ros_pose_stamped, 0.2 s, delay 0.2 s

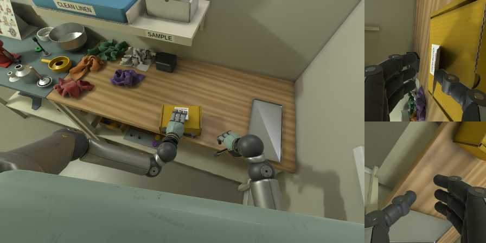R 446 -145 135, 40 11 -91, 73 56 39, 25, tips 0 -22 145, 23 21 146, 0 21 146, -23 21 147. L 558 83 140, 93 -8 -35, -35 2 -94, 27, tips 0 23 145, 23 -21 147, 0 -21 147, -23 -21 147. Base. Head 8 59. Camera 120 10 838, 51 8 -86, 15 -99 0
right_pose: {position: {x: 0.4459, y: -0.1455, z: 0.1354}, orientation: {x: 0.449, y: 0.868, z: 0.143, w: 0.157}}
right_gripper: {position: 0.0255}
right_thumb: {thumb_x: 0.0000, thumb_y: -0.0222, thumb_z: 0.1449}
right_index: {index_x: 0.0230, index_y: 0.0206, index_z: 0.1464}
right_middle: {middle_x: 0.0000, middle_y: 0.0210, middle_z: 0.1464}
right_ring: {ring_x: -0.0230, ring_y: 0.0206, ring_z: 0.1466}
left_pose: {position: {x: 0.5583, y: 0.0831, z: 0.1402}, orientation: {x: -0.558, y: 0.603, z: -0.423, w: 0.382}}
left_gripper: {position: 0.0266}
left_thumb: {thumb_x: 0.0000, thumb_y: 0.0231, thumb_z: 0.1447}
left_index: {index_x: 0.0230, index_y: -0.0212, index_z: 0.1467}
left_middle: {middle_x: 0.0000, middle_y: -0.0211, middle_z: 0.1469}
left_ring: {ring_x: -0.0230, ring_y: -0.0207, ring_z: 0.1466}
base: {forward: 0.0000, left: 0.0000, turn_left: 0.000}
head: {pan: 0.147, tilt: 1.028}

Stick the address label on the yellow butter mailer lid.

right_pose: {position: {x: 0.4461, y: -0.1455, z: 0.1354}, orientation: {x: 0.449, y: 0.868, z: 0.143, w: 0.157}}
right_gripper: {position: 0.0258}
right_thumb: {thumb_x: 0.0000, thumb_y: -0.0226, thumb_z: 0.1451}
right_index: {index_x: 0.0230, index_y: 0.0208, index_z: 0.1465}
right_middle: {middle_x: 0.0000, middle_y: 0.0211, middle_z: 0.1465}
right_ring: {ring_x: -0.0230, ring_y: 0.0205, ring_z: 0.1466}
left_pose: {position: {x: 0.5618, y: 0.0828, z: 0.1389}, orientation: {x: -0.595, y: 0.626, z: -0.370, w: 0.341}}
left_gripper: {position: 0.0262}
left_thumb: {thumb_x: 0.0000, thumb_y: 0.0224, thumb_z: 0.1444}
left_index: {index_x: 0.0230, index_y: -0.0211, index_z: 0.1463}
left_middle: {middle_x: 0.0000, middle_y: -0.0212, middle_z: 0.1470}
left_ring: {ring_x: -0.0230, ring_y: -0.0209, ring_z: 0.1465}
base: {forward: -0.0001, left: 0.0000, turn_left: 0.000}
